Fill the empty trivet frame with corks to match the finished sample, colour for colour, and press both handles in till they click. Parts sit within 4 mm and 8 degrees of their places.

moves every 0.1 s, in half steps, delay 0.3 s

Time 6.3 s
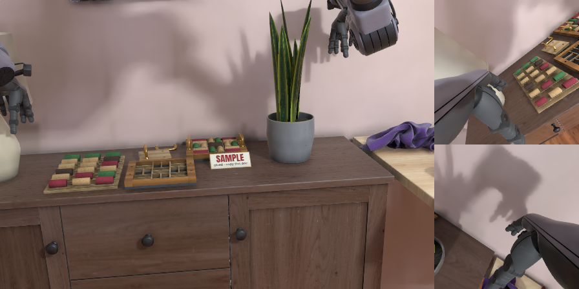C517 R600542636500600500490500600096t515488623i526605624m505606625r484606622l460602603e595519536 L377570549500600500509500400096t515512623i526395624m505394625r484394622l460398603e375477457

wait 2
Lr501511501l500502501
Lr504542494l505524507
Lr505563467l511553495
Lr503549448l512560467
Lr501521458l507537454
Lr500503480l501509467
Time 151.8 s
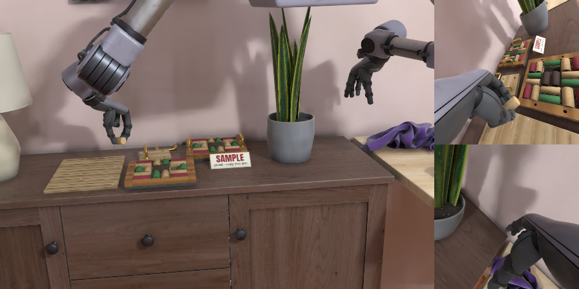C517 R614575621499600500471500596096t515488623i526605624m505606625r484606622l460602603e657531525 L431595592501600499432500427017t515470624i522437625m505438625r488458556l472461551e445531506

L572514479498538490500
L569518480496538492500
L568522481496538492500
L567526483496540492500
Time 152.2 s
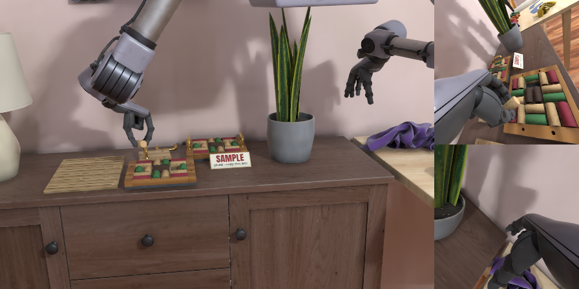C517 R614575621499600500471500596096t515488623i526605624m505606625r484606622l460602603e657531525 L448597588506600496415503448017t515470624i522437625m505438625r488458556l472461551e451536506

L568536481496538492500
L567546483496536492500
L551548486497526495500
L524540494498514499500
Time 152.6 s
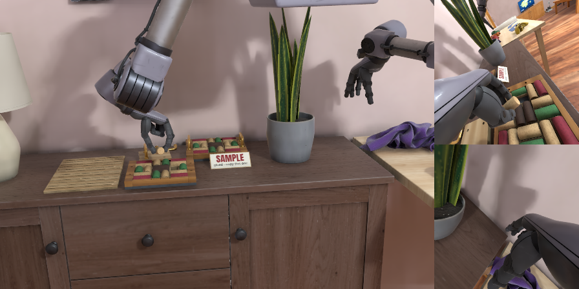C517 R614575621499600500471500596096t515488623i526605624m505606625r484606622l460602603e657531525 L461601584509599492404507473017t515470624i522437625m505438625r488458556l472461551e461543510

L505524497500506500500
hold
hold
hold
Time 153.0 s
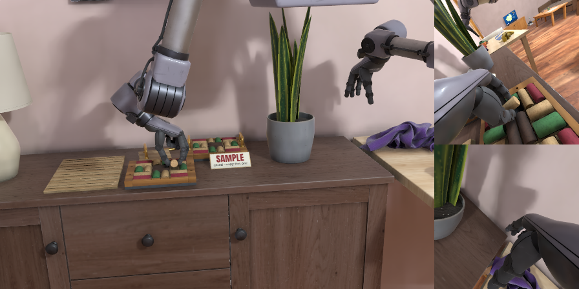C517 R614575621499600500471500596096t515488623i526605624m505606625r484606622l460602603e657531525 L470610581511599489401510488017t515470624i522437625m505438625r488458556l472461551e473548516

L501502506496500499500t500495499i500503500m500503499l500499500
L501502511491500498500t501500500i500500501m500501500l500500499
L501502511493500499500t500501500i500499500m500499500l500501500
hold
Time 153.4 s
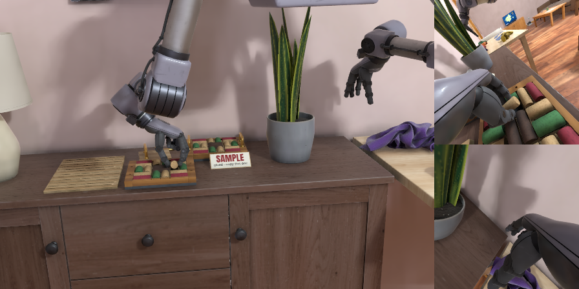C517 R614575621499600500471500596096t515488623i526605624m505606625r484606622l460602603e657531525 L470611581511599489401510489017t515470624i522437625m505438625r488458556l472461551e473548517

Lt497501500i500500499m500498500
Lt497502500i500499499m500498500l500499500
Lt497506500i500496500m500494500l500499501
L500496503t496511500i501492500m500489500r500501505l500501504
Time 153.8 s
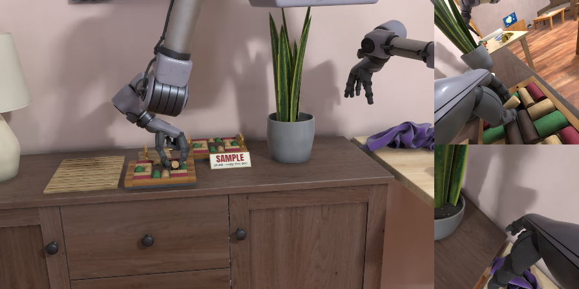C517 R614575621499600500471500596096t515488623i526605624m505606625r484606622l460602603e657531525 L470611582512598485401510488020t517471624i522435625m505437625r488458556l473461551e474549521

L500482503t496512500m500488500l500501505
L499468502t496511500i500497500m500490500r500501505l500501505
L498466493504500501500t499504500m500499500r500501505l500501504
L499474489507500501500t501498500m500503500r500501505
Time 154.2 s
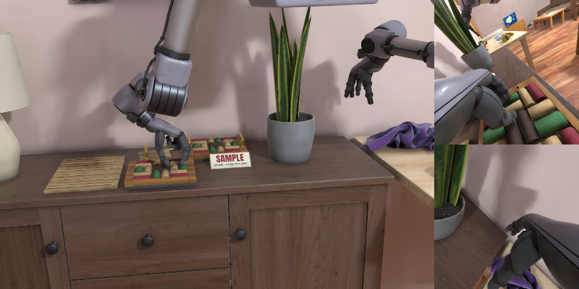C517 R614575621499600500471500596096t515488623i526605624m505606625r484606622l460602603e657531525 L470610583512598485401510488032t516476624i523429625m505429625r488459559l473462554e474549521

L501486490506500499500t502496500l500500502
Lt501496500
hold
hold
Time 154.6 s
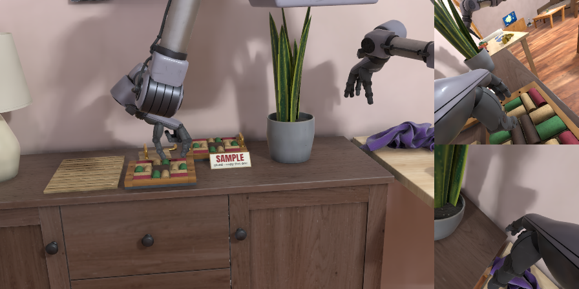C517 R614575621499600500471500596096t515488623i526605624m505606625r484606622l460602603e657531525 L470604581511599488401510489040t514482624i523428625m505426625r489460565l473463559e472548516

L500498500
Lt500503501i500495501m500504498
Lt500514502i501484502m500517488
Lt500525501i502474501m500528468
Lt500526499i502476499m500522459
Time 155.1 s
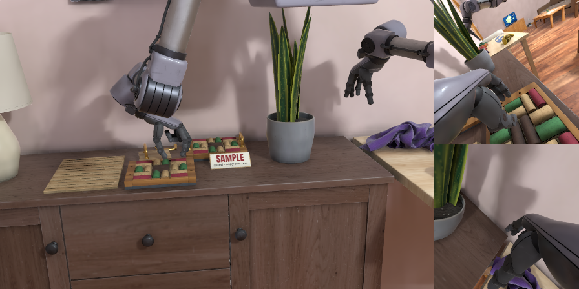C517 R614575621499600500471500596096t515488623i526605624m505606625r484606622l460602603e657531525 L470604581511599488401510489036t515479624i523428625m505427625r489460566l473462559e471547515

Lt501520497i502484497m500510466
Lm500502485
Lm500501494
Lm500500497
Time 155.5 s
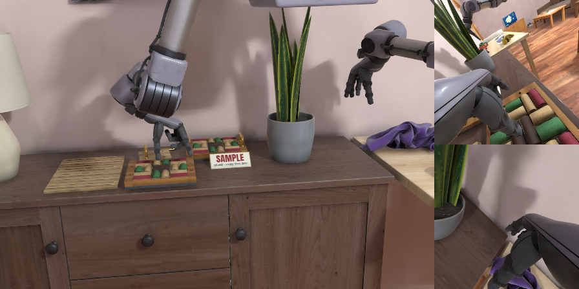C517 R614575621499600500471500596096t515488623i526605624m505606625r484606622l460602603e657531525 L470604581511599488401510489063t515506625i525399626m505456586r489460566l473462559e471547515

L499500502500498500500t500498501i500502501
L493498512500486500500t500495501i500505501
L485496521498472499500t499492501i499508501
L478492529497460500500
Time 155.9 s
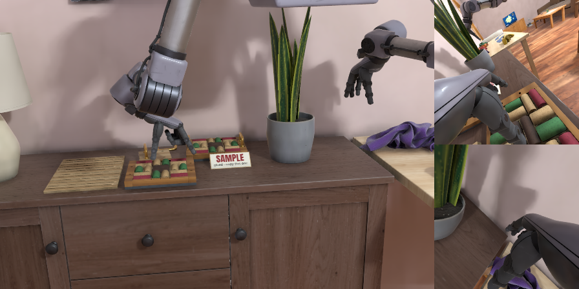C517 R614575621499600500471500596096t515488623i526605624m505606625r484606622l460602603e657531525 L470604581511599489401510488071t515512623i526396625m505457575r489460566l473462559e471547515

L474492531497450500500i500504500
L475492533496446499500i500503500
L475492533496444499500
L474492538496444499500t500500499
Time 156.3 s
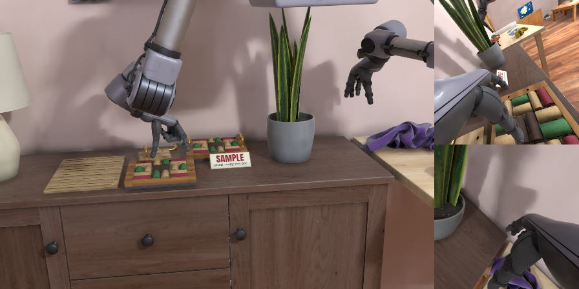C517 R614575621499600500471500596096t515488623i526605624m505606625r484606622l460602603e657531525 L467602586514599490406510468060t515505624i525404626m505456575r489460566l473462559e468546514

L474494538497444500500t500499499
L469496540497444500500i500503500m500500499
L469496540497446500500t500493501i499508500m500500497r500500498l500500498
L470496542496444499500t500499500i500499500m500500499r500500501l500500501
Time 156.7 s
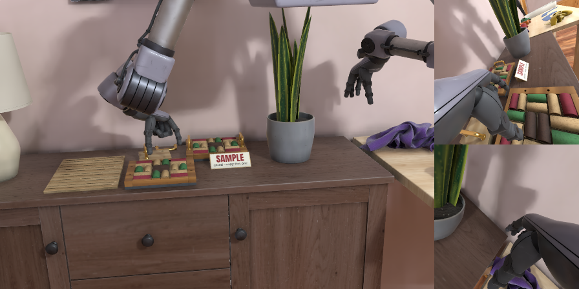C517 R614575621499600500471500596096t515488623i526605624m505606625r484606622l460602603e657531525 L461601595518598493430508429057t515503624i525406626m505456575r489460566l473462559e463543509

L473496542496444499500m500500501r500500501l500500501
L471498544497444500500r500500501l500500501
L471500541496444502500
L471504541496444502500
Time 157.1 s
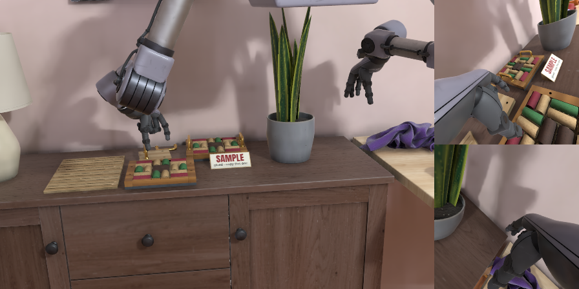C517 R614575621499600500471500596096t515488623i526605624m505606625r484606622l460602603e657531525 L455600602521598497458506410052t515499625i525409626m505456573r489460566l473462559e463543509

L473506542496444502500
L471510544496446502500
L471514544497450500500
L476514535497462500500
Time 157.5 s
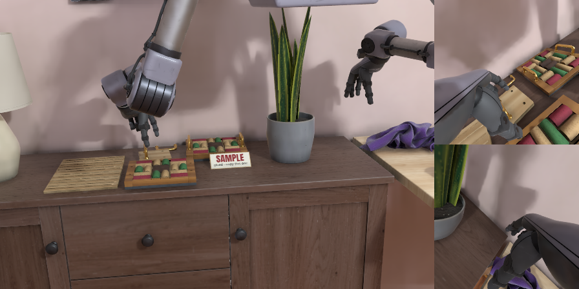C517 R614575621499600500471500596096t515488623i526605624m505606625r484606622l460602603e657531525 L448600612521598503501503400055t515501624i525406626m505456574r489460566l473462560e470547513

L485512524497476500500
L493508512499488502500
hold
hold
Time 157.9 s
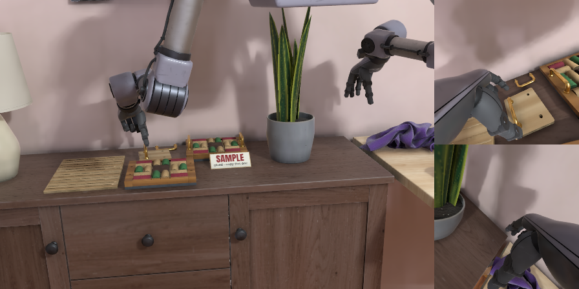C517 R614575621499600500471500596096t515488623i526605624m505606625r484606622l460602603e657531525 L444602619521598507527501404055t515501624i525406626m505456574r489460566l473462560e474549519

hold
L498514499499498502500
L497528497499496502500
L497536497
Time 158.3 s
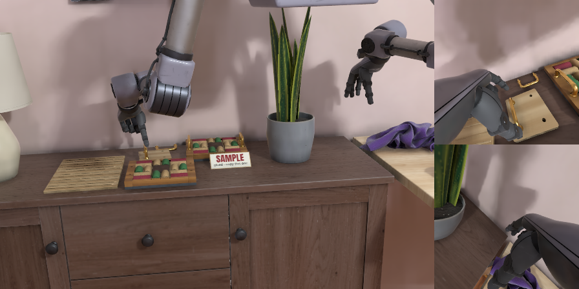C517 R614575621499600500471500596096t515488623i526605624m505606625r484606622l460602603e657531525 L443603620520598507530501405055t515501624i525406626m505456574r489460566l473462560e476549521

L498532499
L500528500
L500524500
L500516500
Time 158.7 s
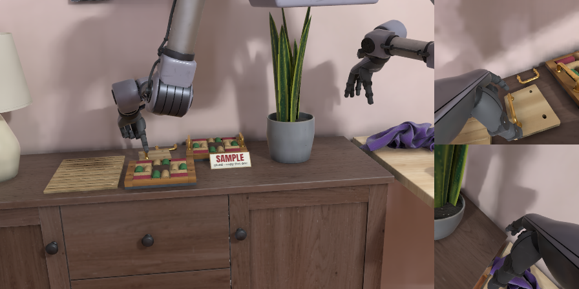C517 R614575621499600500471500596096t515488623i526605624m505606625r484606622l460602603e657531525 L442609619520598507532500405055t515501624i525406626m505456574r489460566l473462560e477549522

L499508502
hold
hold
hold
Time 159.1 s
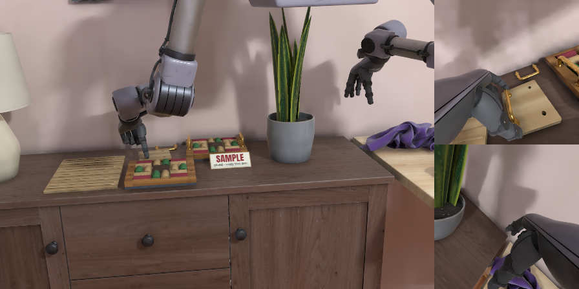C517 R614575621499600500471500596096t515488623i526605624m505606625r484606622l460602603e657531525 L442613619520598507532500405055t515501624i525406626m505456574r489460566l473462560e478549523

Lt500498500i500501500
Lt500495500i499504500
Li499508500
Lt500495500i499509500
Lt500495500i500504500
Lt500496500i500501500
Lt501492500i500505500m500500498r500500498l500500498
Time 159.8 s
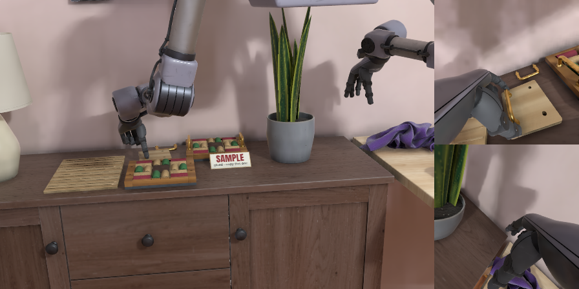C517 R614575621499600500471500596096t515488623i526605624m505606625r484606622l460602603e657531525 L442613620520598507532500405049t515497624i524410626m505456574r489460566l473462560e478549523

Lt501488500i499511500m500500497r500500497
Lm500500497r500500497l500500497
L500498500t501488500i499513500m500500497r500500497
L500496500m500500497r500500497l500500498
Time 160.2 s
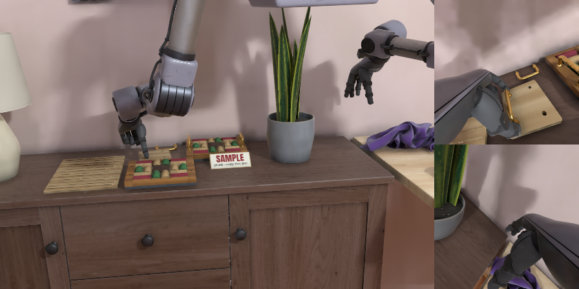C517 R614575621499600500471500596096t515488623i526605624m505606625r484606622l460602603e657531525 L442613620520598507532500405046t515495624i524412626m505456573r489460564l473462558e478549523

L500490500m500500497r500500497l500500498
L500484500m500500497r500500497l500500498
L498480499
L503474497m500500497r500499497l500499498
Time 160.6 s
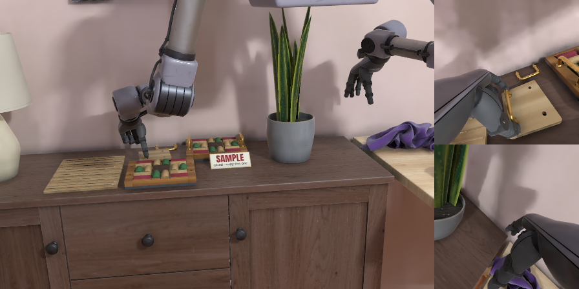C517 R614575621499600500471500596096t515488623i526605624m505606625r484606622l460602603e657531525 L442612620520598507532500405045t514495624i524413626m505456569r489460561l473462556e478549523

L512464489
L526458475500502500500m500500497l500499498
L548462452500506500500m500499498r500499499l500499498
L568470432500508500500
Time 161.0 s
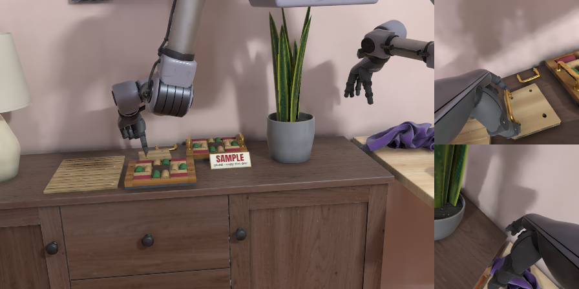C517 R614575621499600500471500596096t515488623i526605624m505606625r484606622l460602603e657531525 L443606619519598507532500405045t514495624i524413626m505456565r488459557l473461553e477549520

L580484423500508497500
L582492420500508497500
L581500422500508497500
L580506421500508500500
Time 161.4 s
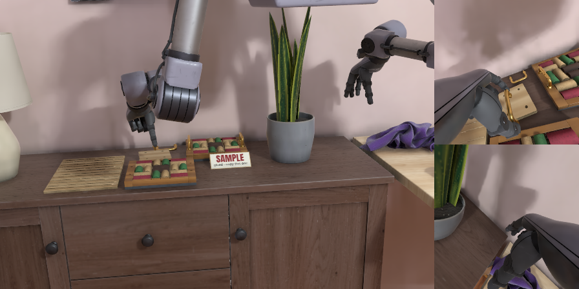C517 R614575621499600500471500596096t515488623i526605624m505606625r484606622l460602603e657531525 L456600606519598506528501404046t514495624i524413626m505455563r488458556l472461551e484550505

L581512422500508500500
L576518425500508500500
L556524445
L531528469
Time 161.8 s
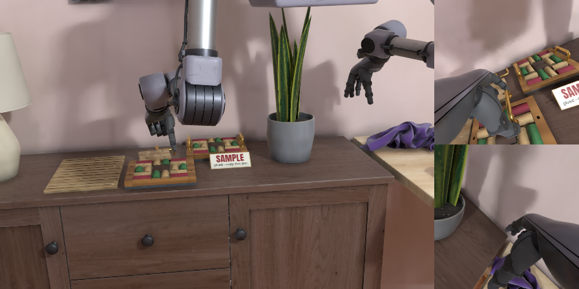C517 R614575621499600500471500596096t515488623i526605624m505606625r484606622l460602603e657531525 L470600592519598505523501403046t514495624i524413626m505455563r488458556l472461551e495549494

L513518487498502499500
hold
L500500500t503488500m500500499r500499499l500499500
hold
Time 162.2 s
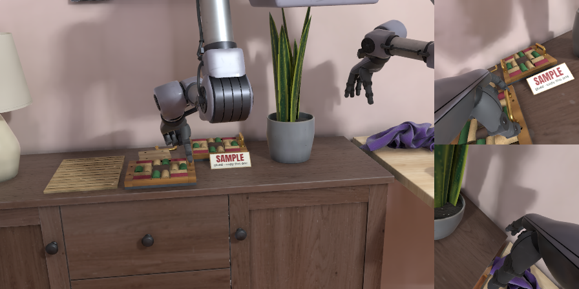C517 R614575621499600500471500596096t515488623i526605624m505606625r484606622l460602603e657531525 L481605583520598505520501402046t514495624i524413626m505455563r488458556l472461551e509545485

hold
L499504502500498497500
L499508502500496497500
L499506502
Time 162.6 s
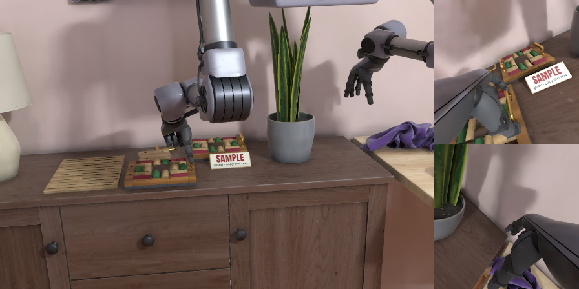C517 R614575621499600500471500596096t515488623i526605624m505606625r484606622l460602603e657531525 L481606582520598504520500402046t515495624i524413626m505455562r488457555l472460551e509545484

L500504500
hold
hold
hold
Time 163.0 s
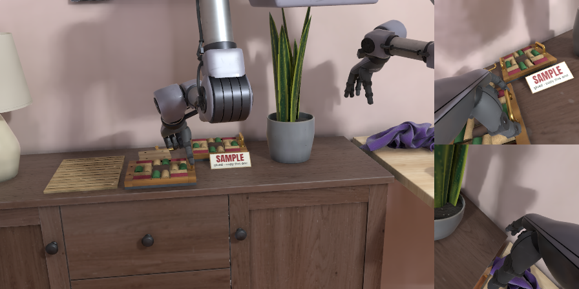C517 R614575621499600500471500596096t515488623i526605624m505606625r484606622l460602603e657531525 L481607583521598505521500402046t515495624i524413626m505455562r488457555l472460551e508545485

L498502499
L498504499500502500500t500487500
L498506499
L500506500
L500506500
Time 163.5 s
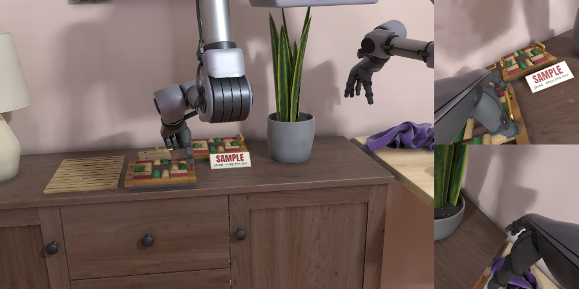C517 R614575621499600500471500596096t515488623i526605624m505606625r484606622l460602603e657531525 L481607582521598504521500402046t515495624i524413626m505455562r488457555l472460551e508545485

L500504500
hold
hold
L500506500t501494500i499506500
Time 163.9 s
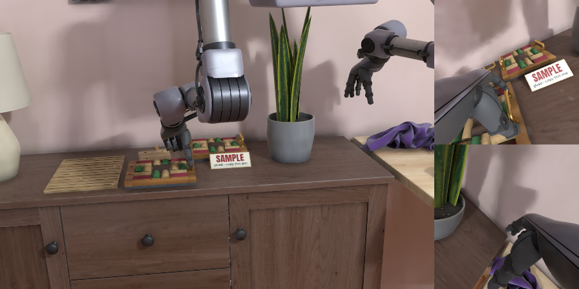C517 R614575621499600500471500596096t515488623i526605624m505606625r484606622l460602603e657531525 L481608582521598504521500402046t514494624i524413626m505455562r488457555l472460551e508545485

L500510500t499500500i500501500
L500508500t500501500i500499500
L500506500
Lt500501500i500499500
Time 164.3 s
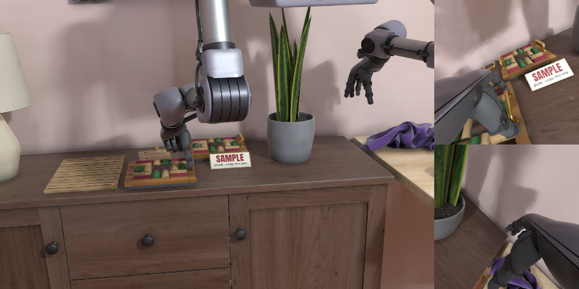C517 R614575621499600500471500596096t515488623i526605624m505606625r484606622l460602603e657531525 L481610582521598504521500402047t514495624i524412626m505455562r488457555l472460551e508545485

Li500499500
Lt500505500i501495500m500500501r500500501
L500496500t500507500i500493500m500501505r500502505l500502504
L500476500t501506500m500502507r500503506l501503505
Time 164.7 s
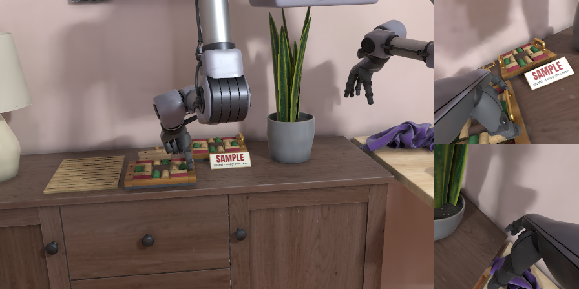C517 R614575621499600500471500596096t515488623i526605624m505606625r484606622l460602603e657531525 L481610582521598504521500402049t514497624i524411626m505455562r488457555l472460551e508545485

L501454506m500502507r500502507l501502506
L498446530499500502500m500500506r500501505l500501504
L495452556497502500500m500499504r500500504l500500503
L496474561497502500500m500499503
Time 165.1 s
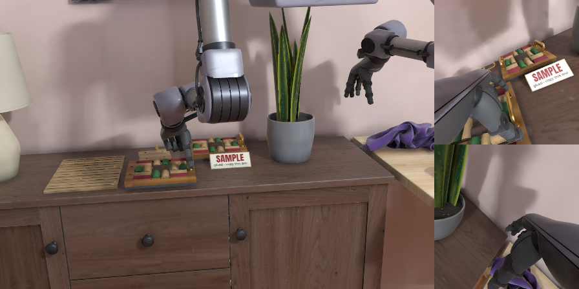C517 R614575621499600500471500596096t515488623i526605624m505606625r484606622l460602603e657531525 L481606583521598504521500402058t515504624i525404626m505457569r489460562l473463556e508545484

L496496549497500500500
L501508527497500500500
hold
hold
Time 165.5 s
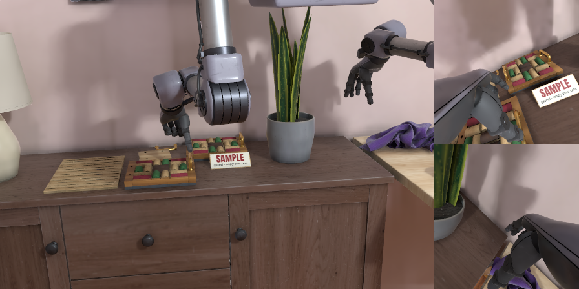C517 R614575621499600500471500596096t515488623i526605624m505606625r484606622l460602603e657531525 L480599592521598503520499402059t515504624i525404626m505457574r489460565l473463559e508548493

L498500499
L500502500
L499510502
L499518502
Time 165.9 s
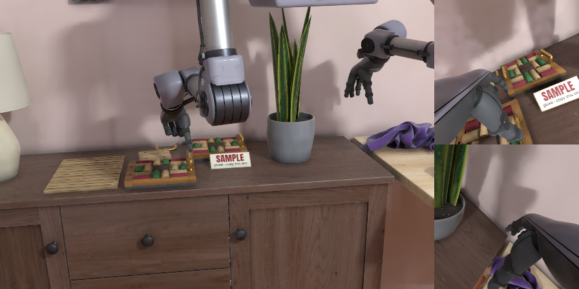C517 R614575621499600500471500596096t515488623i526605624m505606625r484606622l460602603e657531525 L480600594521598502520498402059t515504624i525404626m505457574r489460566l473462559e509549497

L499522502
L500522500
L500522500
L501528496t499497501
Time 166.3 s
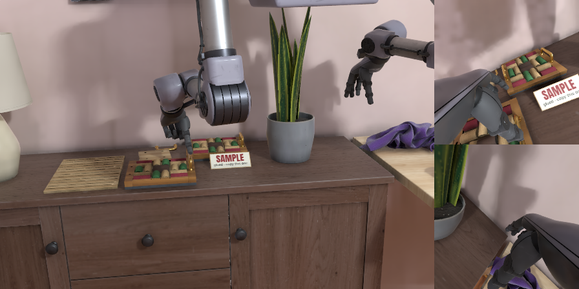C517 R614575621499600500471500596096t515488623i526605624m505606625r484606622l460602603e657531525 L480603595521598502520498402059t515504624i525404626m505457574r489460566l473462559e508549497

L504530493t498494501
L506530490t497492502
L507518488t496490502
L509506486t496488502
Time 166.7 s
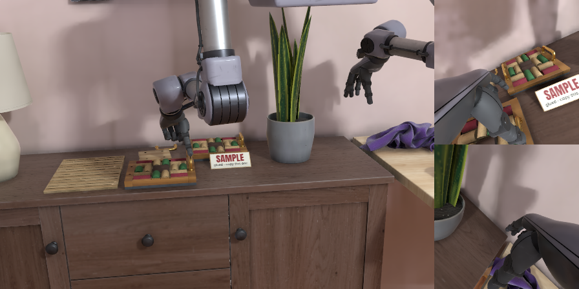C517 R613575622499600500471499596096t515488623i526605624m505606625r484606622l460602603e657531525 L479604596521598501520496402065t517510623i525404626m505457574r489460566l473462559e508550499

L507492488t495488502
L503480490
L502480478507500501500t497493501
L503488459507500501500t501502500
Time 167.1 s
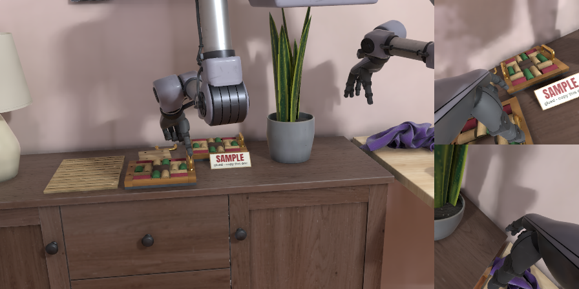C517 R614575621499600500471500596096t515488623i526605624m505606625r484606622l460602603e657531525 L479604595521598499520495402060t516505624i525404626m505457574r489460566l473462559e508550500

L507500438t502505499
L509508437506500499500t502506499
L505524460
L501538483
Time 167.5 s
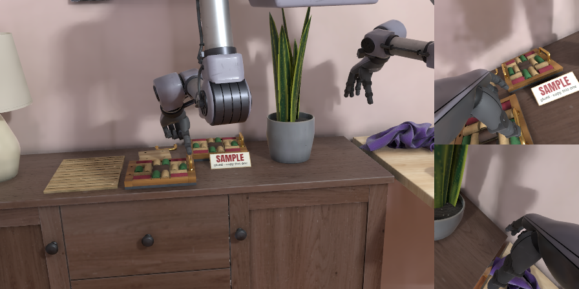C517 R614575621499600500471500596096t515488623i526605624m505606625r484606622l460602603e657531525 L480601589520598503520499402054t513499625i525404626m505457574r489460566l473462559e508548493

L500542500
L500536503
L500520500
hold
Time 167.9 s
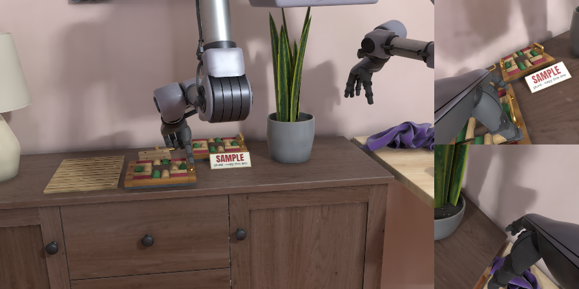C517 R614575621499600500471500596096t515488623i526605624m505606625r484606622l460602603e657531525 L481607582521598505520501402058t515503624i525404626m505457574r489460566l473462559e508544484

hold
Lt501499500i500501500
Lt501496500i500504500
Lt500496500
Lt500496500i500504500
Lt500496500i500504500
Lt500496500i500504500
Lt500496500i500504500
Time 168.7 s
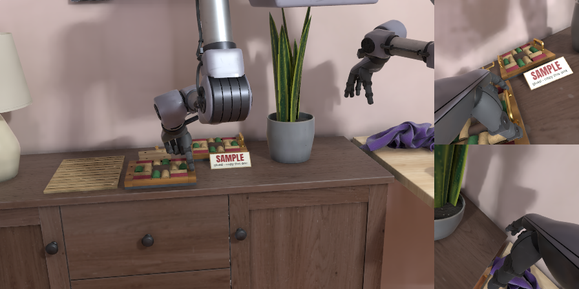C517 R614575621499600500471500596096t515488623i526605624m505606625r484606622l460602603e657531525 L481610582521598505520500402052t515499625i525408626m505457574r489460566l473462559e508545485

Lt500496500i500499500
Lt500496500
Lt500498500i500504500
Lt500497500m500500497r500500498l500500498
L500496500r500500497
L500492500t500496500i500505500m500500497l500500497
L500488500m500500497r500499498
L500488500r500499498l500499498
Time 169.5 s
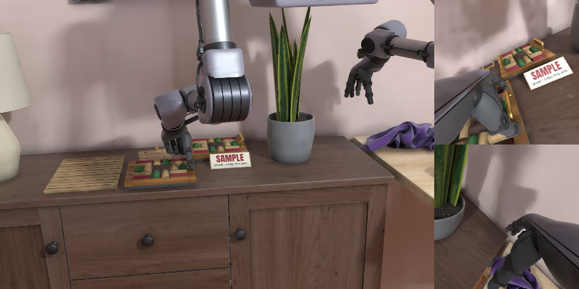C517 R614575621499600500471500596096t515488623i526605624m505606625r484606622l460602603e657531525 L481610582521598505520500402046t515495624i524411626m505456572r489460564l473462558e508545485

L498490499
hold
hold
hold
